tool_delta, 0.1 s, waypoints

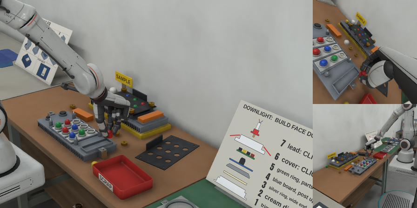R -166 813 1549, 1 100 0, 49 -1 87, 15, tips 22 48 176, 34 84 178, 9 84 178, -14 59 80, -31 59 72. Base. Camera 909, 1 41 91, 100 -1 0

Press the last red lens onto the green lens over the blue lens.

R557523486501501475486t501508498i499496499m500496498r499502499l501499501 B500500500
